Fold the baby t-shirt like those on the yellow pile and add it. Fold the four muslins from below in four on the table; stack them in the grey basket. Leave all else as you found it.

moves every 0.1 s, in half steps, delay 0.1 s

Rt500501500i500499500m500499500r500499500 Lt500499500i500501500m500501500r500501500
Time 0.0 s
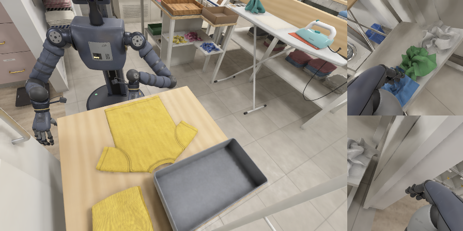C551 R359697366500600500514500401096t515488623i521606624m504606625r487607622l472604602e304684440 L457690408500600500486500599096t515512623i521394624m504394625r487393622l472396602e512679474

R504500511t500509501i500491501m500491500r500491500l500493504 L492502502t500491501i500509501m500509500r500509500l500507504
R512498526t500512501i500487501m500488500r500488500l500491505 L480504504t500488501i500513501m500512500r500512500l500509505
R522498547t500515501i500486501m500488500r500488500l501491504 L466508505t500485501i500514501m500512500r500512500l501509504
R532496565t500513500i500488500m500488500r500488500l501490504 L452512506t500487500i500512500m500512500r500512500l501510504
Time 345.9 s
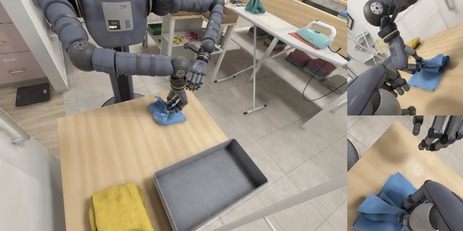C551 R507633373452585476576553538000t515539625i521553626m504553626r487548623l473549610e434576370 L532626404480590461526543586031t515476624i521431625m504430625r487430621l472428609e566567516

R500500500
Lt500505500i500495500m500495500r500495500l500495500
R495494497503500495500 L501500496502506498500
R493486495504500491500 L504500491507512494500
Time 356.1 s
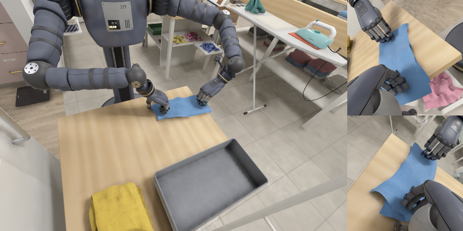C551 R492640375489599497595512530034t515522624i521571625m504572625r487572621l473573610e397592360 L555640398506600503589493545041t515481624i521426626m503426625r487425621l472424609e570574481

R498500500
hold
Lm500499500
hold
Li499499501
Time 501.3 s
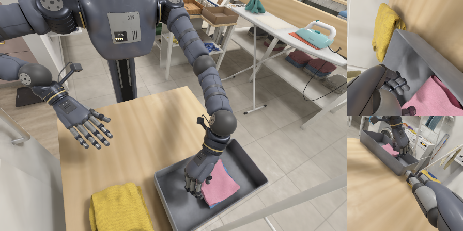C551 R443620329527596499573479435029t556604575i527643597m505654602r482645598l460623585e334570363 L535628289537585462587483547031t515476624i521430625m504430625r488430622l472428609e540590394

L502448510504472511500
L509456514510468508500
L514462518512468508500e515476501
L517466521510468510500
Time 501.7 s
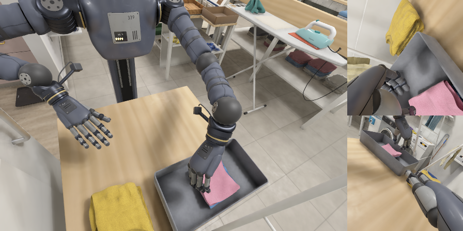C551 R443620329527596499573479435029t556604575i527643597m505654602r482645598l460623585e334570363 L536618292537589473577487563031t515476624i521430625m504430625r488430622l472428609e542587394

L519468525510468510500
L519474525512468510500
L519476525510468510500
L517476525508468511500
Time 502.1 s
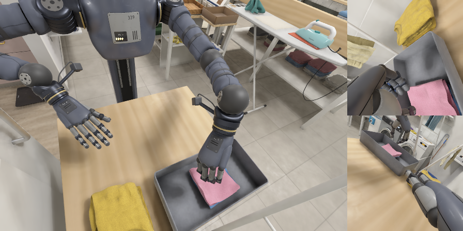C551 R443620329527596499573479435029t556604575i527643597m505654602r482645598l460623585e334570363 L540612297535593489561486578031t515476624i521430625m504430625r488430622l472428609e546583395

L518476527508466511500
L518476527508468511500
L518480529508468511500
L517482531509468513500
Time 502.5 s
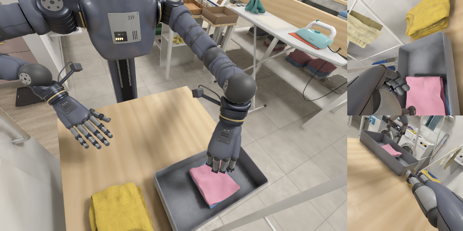C551 R443620329527596499573479435029t556604575i527643597m505654602r482645598l460623585e334570363 L544607303528596502541486590031t515476624i521430625m504430625r488430622l472428609e549582397

L517484533509468513500
L521484534509468513500
L520486537508468511500
L520490537508468511500
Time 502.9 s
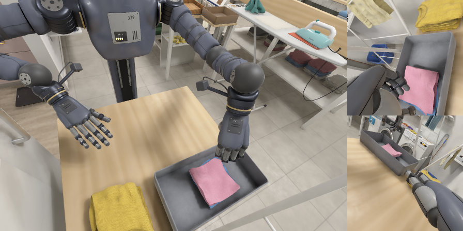C551 R443620329527596499573479435029t556604575i527643597m505654602r482645598l460623585e334570363 L547603311517598514520483597031t515476624i521430625m504430625r488430622l472428609e553582400

L516494529508474509500
L512494520506484507500
L504496509503492504500
hold
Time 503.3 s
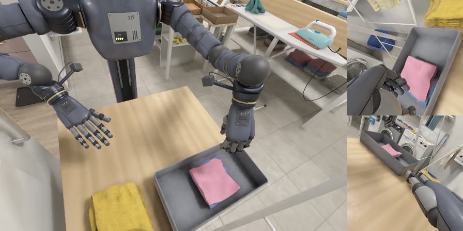C551 R443620329527596499573479435029t556604575i527643597m505654602r482645598l460623585e334570363 L550602317508598520505479598031t515476624i521430625m504430625r488430622l472428609e556582402

hold
L500500500
hold
Rt510492504i499496505m500497502
Rt522467520i497487514m500490509r501494506l501499502
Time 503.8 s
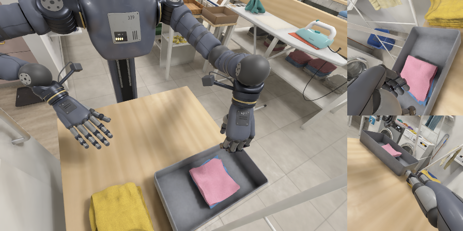C551 R443620329527596499573479435030t556604575i527643597m505653602r482645598l460623585e334570363 L550602317508598520504479598031t515476624i521430625m504430625r488430622l472428609e556582402

Rt514438538i495472523m499475518r503486513l504494507
Rt480416544i496470521m499466518r504474519l508488512
Rt441415529i497480511m500466512r504471517l509487512
Rt446445512i499488505m500479505l507491508
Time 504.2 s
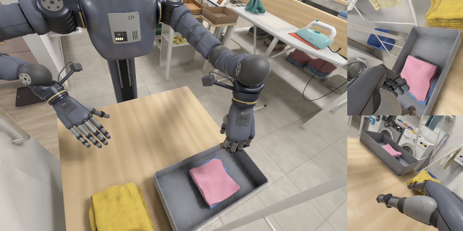C551 R443620329527596499573479435073t562530620i522613621m504622622r486624615l466614595e334570363 L550602317508598520504479598031t515476624i521430625m504430625r488430622l472428609e556582402

Rt468472498r501488504l503496503
Rt489490497l502495503
Rt496496499m500499500
Rm500499500l502497502 B499500500
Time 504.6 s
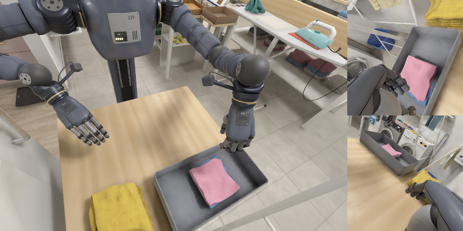C551 R443620329527596499573479435096t517488623i521606624m504607625r487607622l471606601e334570363 L550602317508598520504479598031t515476624i521430625m504430625r488430622l472428609e556582402

Rt499500500l501498502 B492500500
B480500500
Rl500501500 B466500500
B455500500
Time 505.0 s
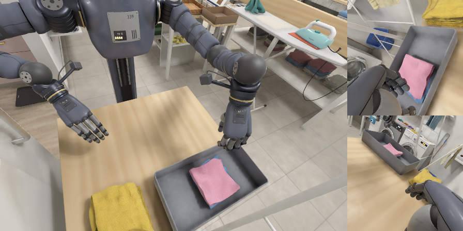C551 R441620333527596500573479435096t515488623i521606624m504607625r487607622l472603603e332570366 L548603321508597521504479598031t515476624i521430625m504430625r488430622l472428609e554582406

B446500500
B440500500
B437500500
B436500500
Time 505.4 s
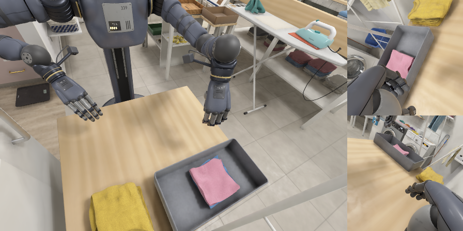C551 R432620352527596499573479435096t515488623i521606624m504607625r487607622l472605602e322570386 L538602340508598521505479598031t515476624i521430625m504430625r488430622l472428609e544582425

B437500500
B442500500
B449500500
B459500500
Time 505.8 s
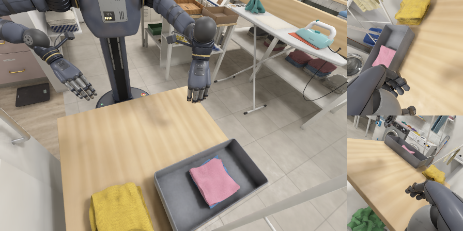C551 R420619377527596499573479435096t515488623i521606624m504607625r487607622l472605602e310570410 L526601365508598520504479598031t515476624i521430625m504430625r488430622l472428609e532582449

B470500500
B483500500
hold
hold
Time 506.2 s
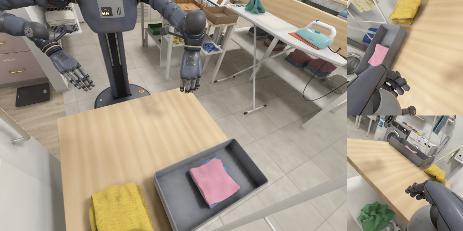C551 R413619389528596499573478435096t515488623i521606624m504607625r487607622l472605602e304570422 L520601377508598520504480598031t515476624i521430625m504430625r488430622l472428609e526582462

hold
hold
hold
hold
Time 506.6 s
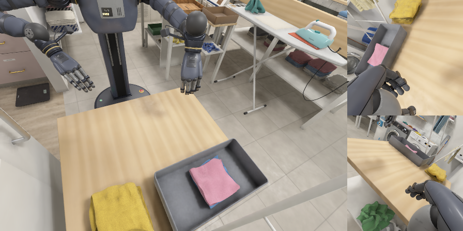C551 R414620389527596499573479435096t515488623i521606624m504607625r487607622l472605602e304570422 L521602376508598520504479598031t515476624i521430625m504430625r488430622l472428609e526582462

hold
hold
hold
hold
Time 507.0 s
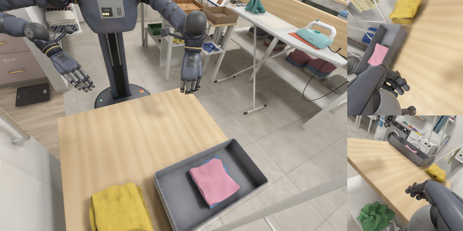C551 R414620388527596499573479435096t515488623i521606624m504607625r487607622l472605602e304570422 L521602376508598520504479598031t515476624i521430625m504430625r488430622l472428609e526582462

R498500502t500506501i500488501m500493500r500493500l500495503 L489502517498500500500t500505500i500495500m500495500r500495500l500495500
R499502504500500502500t500511501i500483501m500488500r500488500l500491505 L476508532494502501500
R498504509499500504500t500515501i500485501m500488500r500488500 L463514550492502502500
R496504511499500504500t499513500i500486500m500488500r500488500l501491504 L454516563491502504500m500499500
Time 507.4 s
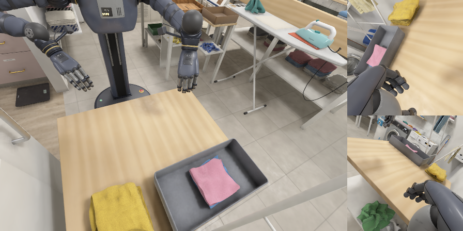C551 R413620389526596499573479435083t516496624i521592625m504597625r487597622l472598606e304570422 L517603381508598517505482598039t515480624i521426625m504426625r488426622l472424609e528585464

R496504511499500504500t499512500i500487500m500488500r500488500l501490503 L447520568489502504500
R496506509499498504500t500513500i500488500m500488500r500488500l500489502 L444522565489504504500
R496508509499498504500t500512500i500495500m500488500r500488500l500489501 L443524561491504504500
R495510507499500504500t500502500m500499500l500491500 L443526561491504504500
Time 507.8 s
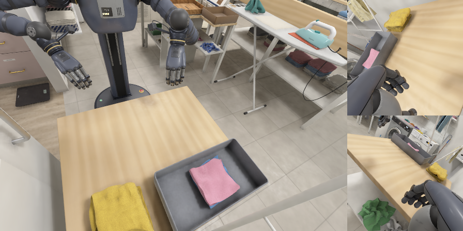C551 R412621391523597498574481436051t515513624i521576625m504582625r487582622l473585609e304570422 L505607394506599509508491599040t515480624i521425625m504425625r488425622l472423609e532597475

R497510507499500504500t501515498i500491499m500497499r500494500l500494500 L441526559491504504500
R499510506499500506500t500503500i500499500m500495500 L440526557491504504500
R499510504499500506500m500495500r500499500 L436528556493504506500
R496512503499500506500t500499500i500502500m500500501 L436530554493504506500
